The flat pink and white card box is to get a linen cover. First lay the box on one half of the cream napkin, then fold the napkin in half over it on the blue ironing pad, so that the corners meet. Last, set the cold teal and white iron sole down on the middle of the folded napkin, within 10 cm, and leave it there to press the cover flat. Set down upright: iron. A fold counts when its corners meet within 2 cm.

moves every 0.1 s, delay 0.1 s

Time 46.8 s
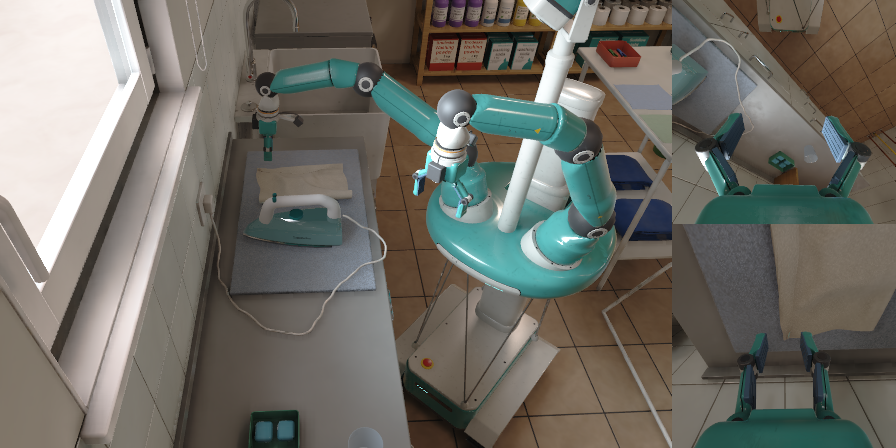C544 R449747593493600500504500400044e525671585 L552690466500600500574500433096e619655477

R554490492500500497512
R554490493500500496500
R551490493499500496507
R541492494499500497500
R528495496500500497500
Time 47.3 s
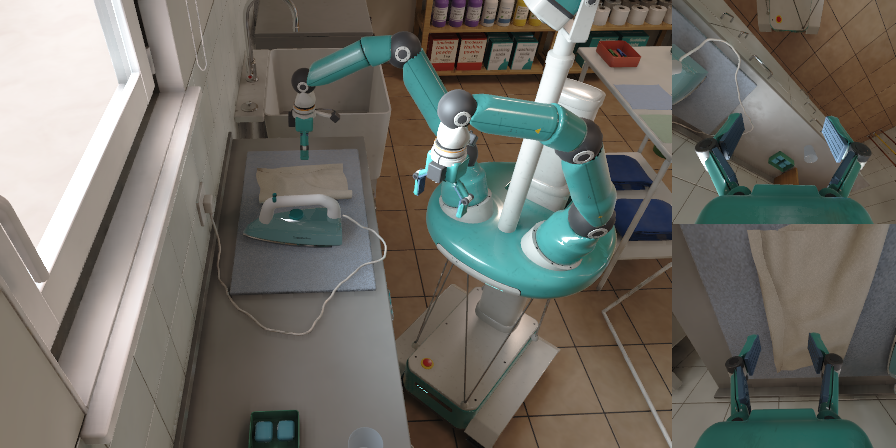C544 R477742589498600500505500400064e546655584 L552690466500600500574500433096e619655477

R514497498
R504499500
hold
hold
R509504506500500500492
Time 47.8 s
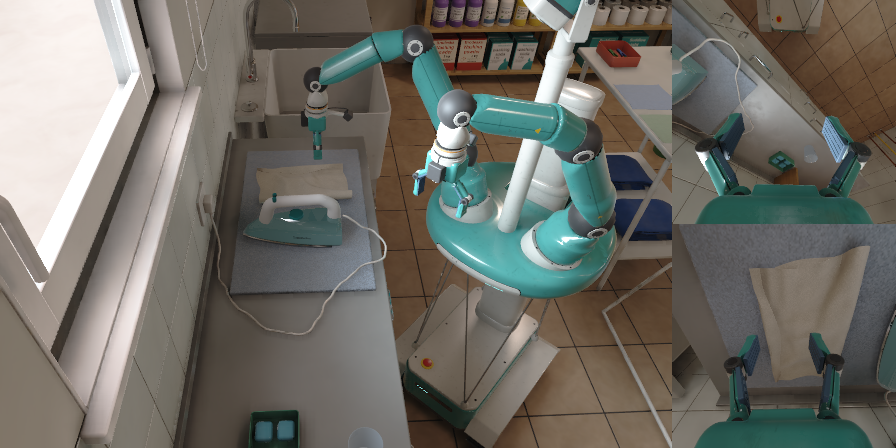C544 R482741588500600500505500400064e548654584 L552690466500600500574500433096e619655477

R518511512500500500478
R527517519
R532520523500500500468
R529521520
R522521515
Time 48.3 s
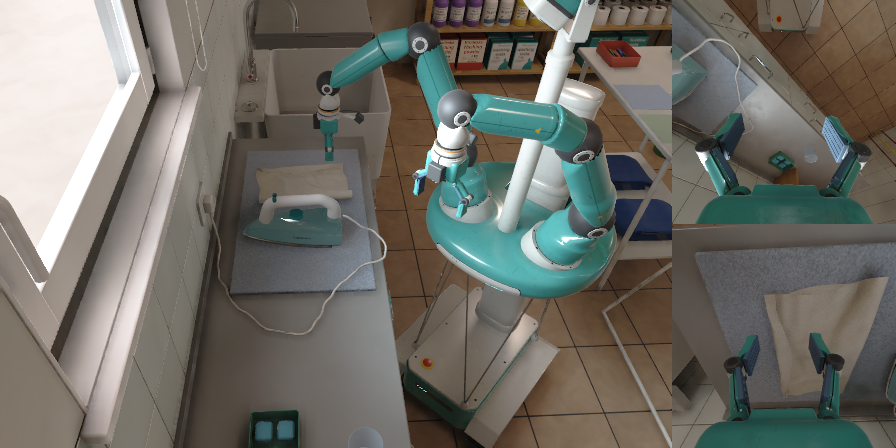C544 R494749597500600500505500400061e553652586 L552690466500600500574500433096e619655477

R513520509
R507520504
R503519502
R501516501
R500509500
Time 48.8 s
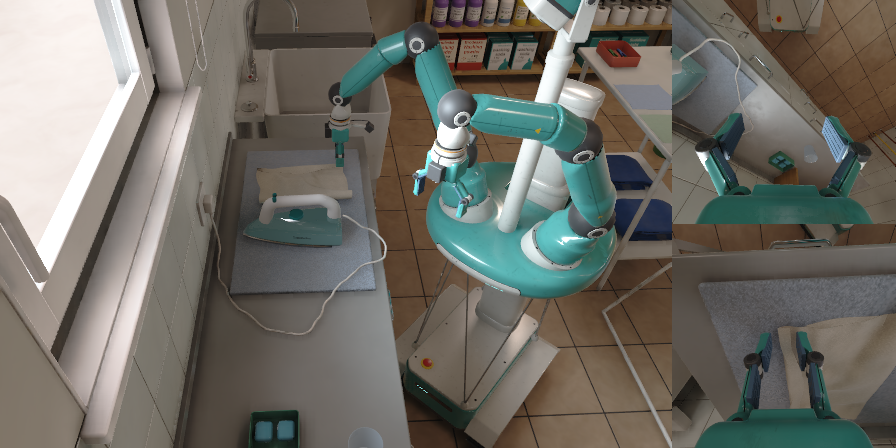C544 R499761600500600500505500400032e550654588 L552690466500600500574500433096e619655477

hold
hold
R501499500500500500468
hold
R500499501
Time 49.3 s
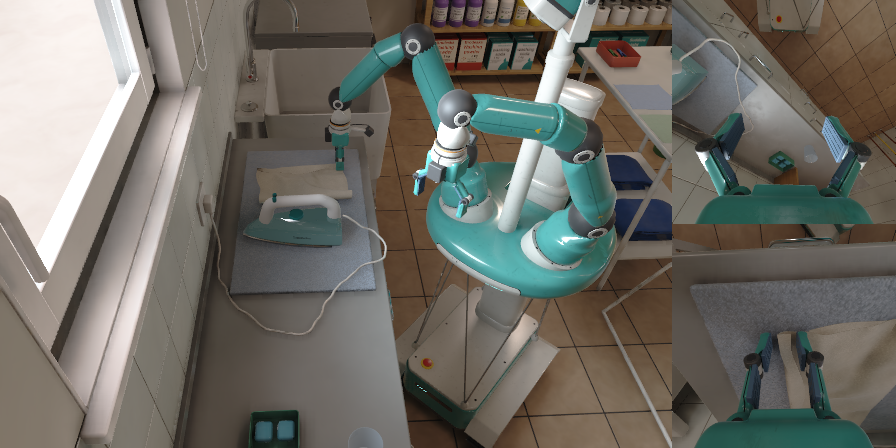C544 R499763600500600500505500400020e549654588 L552690466500600500574500433096e619655477

hold
hold
hold
hold
hold
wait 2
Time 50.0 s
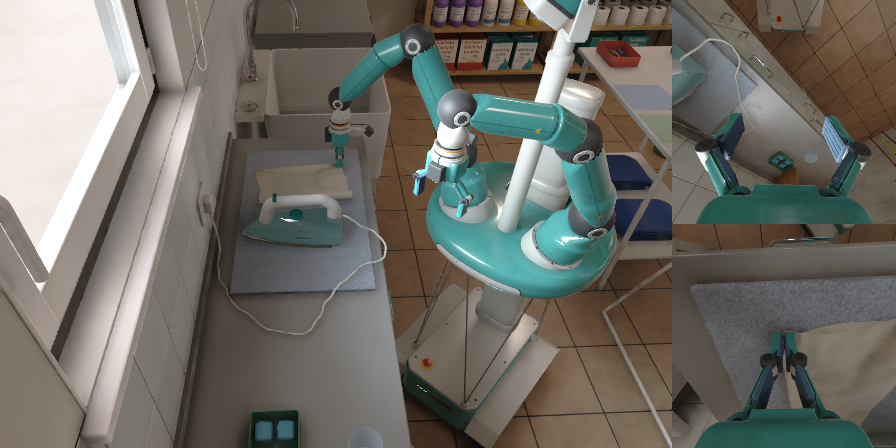C544 R499763600500600500505500400002e549654588 L552690466500600500574500433096e619655477

R500495496
R500492491
R501493488
R501497488
R500501489
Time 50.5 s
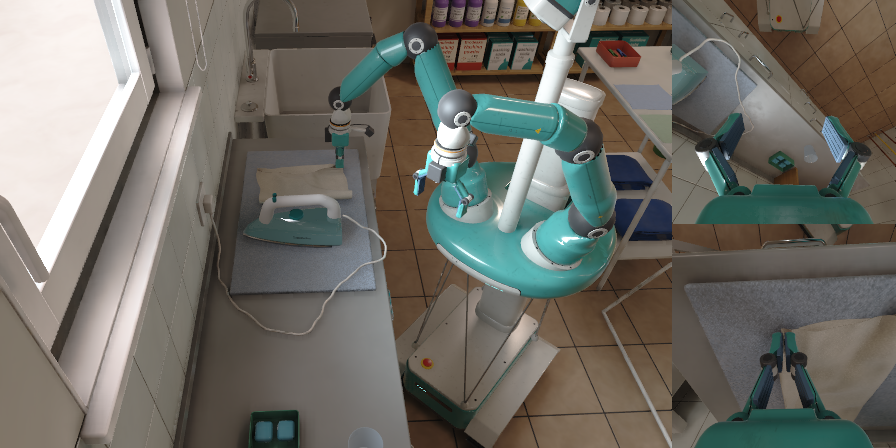C544 R499761595500600500505500400002e551653586 L552690466500600500574500433096e619655477

R500503490500500500526
R500502494
hold
R500499500
hold
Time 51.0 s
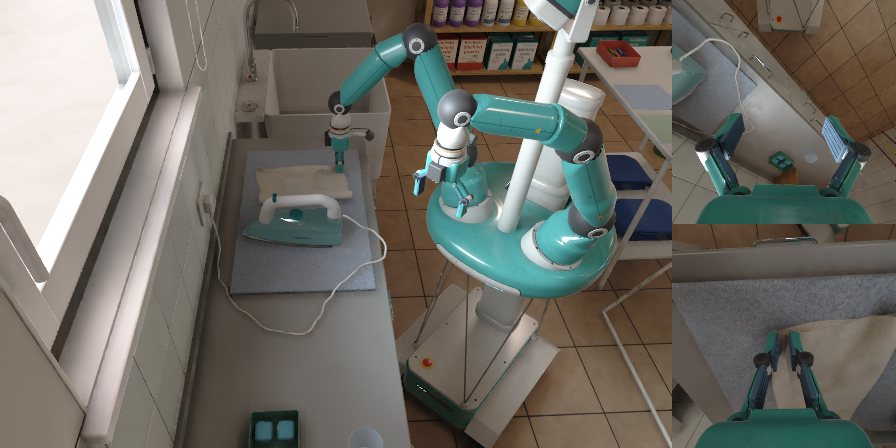C544 R499762593500600500505500400026e550653586 L552690466500600500574500433096e619655477

hold
R501497500
R501488500
R499477500500500500509
R491467498
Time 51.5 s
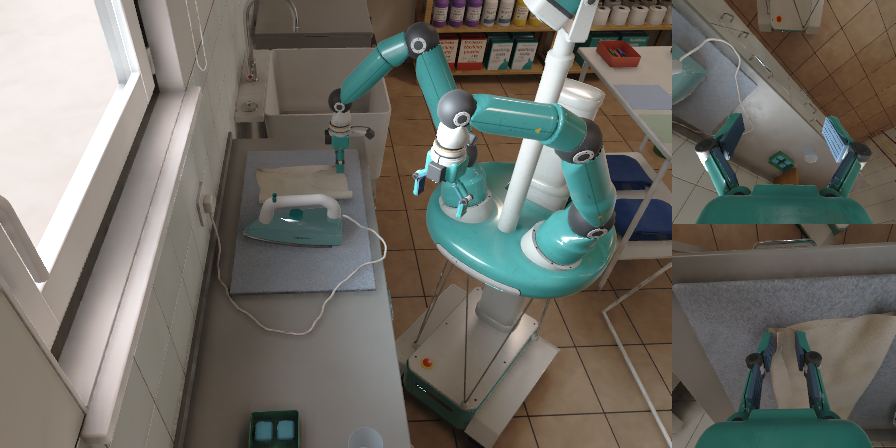C544 R499757593500600500504500400028e553652585 L552690466500600500574500433096e619655477

R482463495500500500527
R472468493
R465476491500500500523
R469484492
R478489495
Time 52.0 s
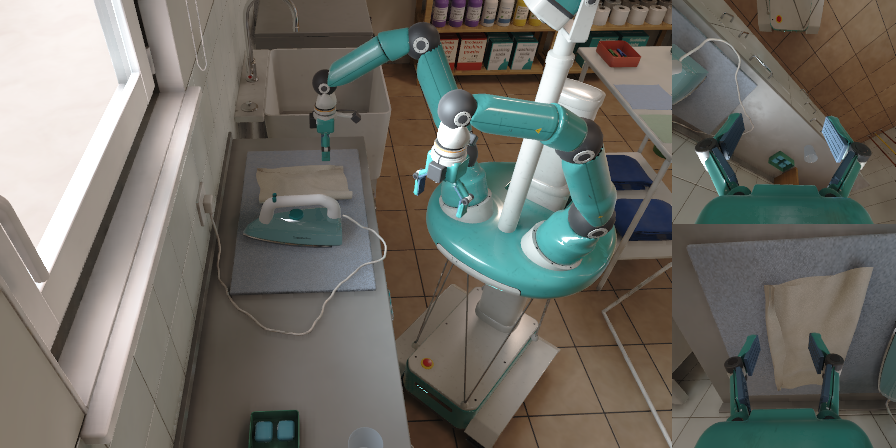C544 R485742589500600500504500400064e550653584 L552690466500600500574500433096e619655477

R489494497
hold
hold
hold
R499492492
R497485483
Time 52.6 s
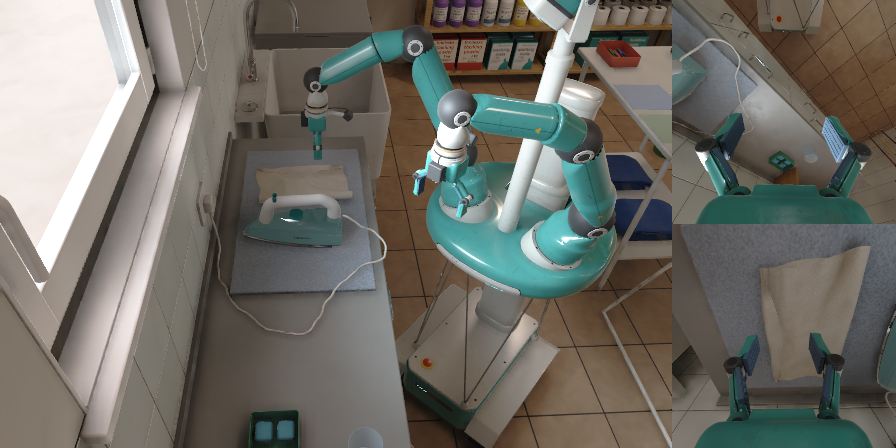C544 R482740587500600500504500400064e548653584 L552690466500600500574500433096e619655477

R496478473
R495473465
R494472461
R493474459
R493477457499500500500
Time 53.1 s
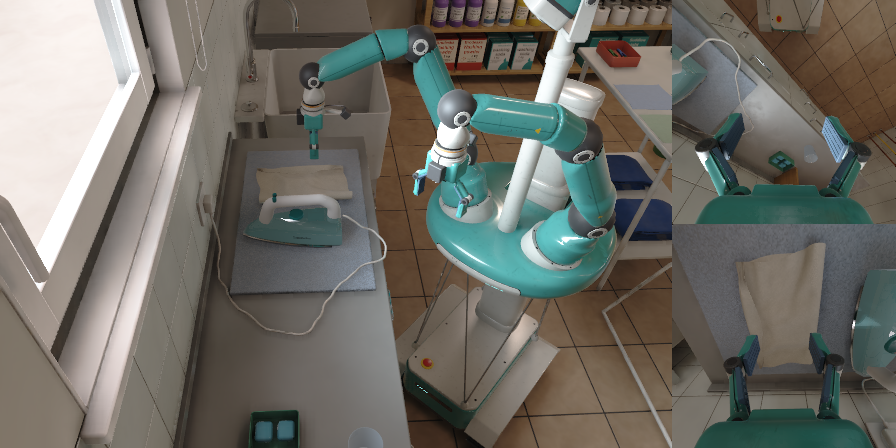C544 R479727568500600501504501400064e548653580 L552690466500600500574500433096e619655477

R493480455
R493484454
R492488453499500500497
R492492452499501500500
R492495452
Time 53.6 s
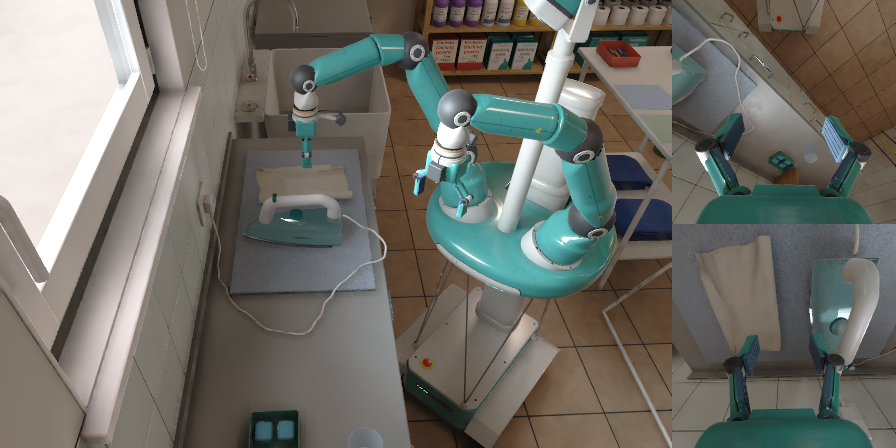C544 R475719546500600500504500400064e540655571 L552690466500600500574500433096e619655477

R493498453
R493499456
R495500466499501501500
R496500477
R498499488
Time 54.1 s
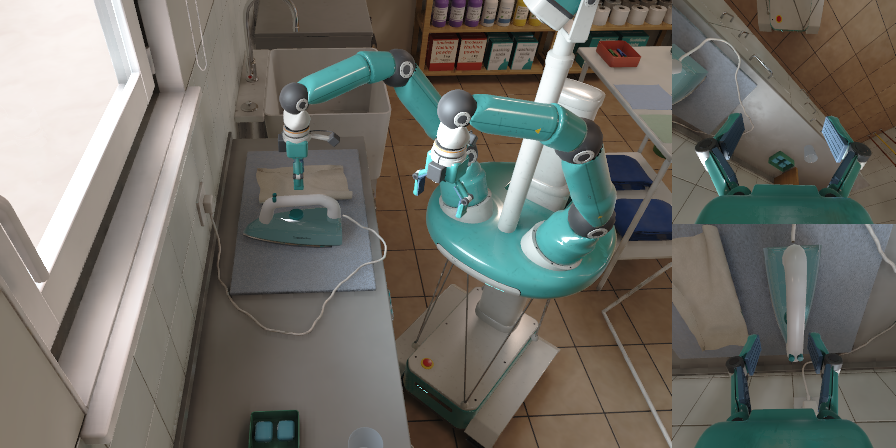C544 R471719523499600500503500400061e533660560 L552690466500600500574500433096e619655477

hold
hold
hold
R501507501
R501516501
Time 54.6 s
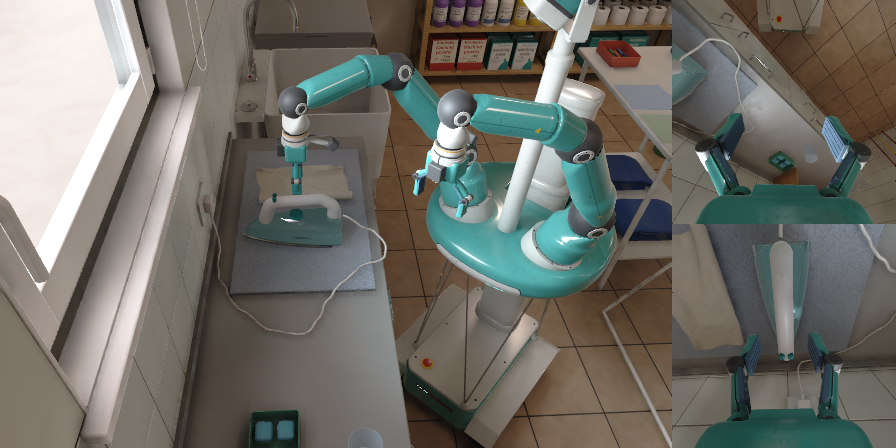C544 R471720521499600500503500400061e533660559 L552690466500600500574500433096e619655477

R500522501
R500524501
R500524500500500499500
R500523500
R500521500
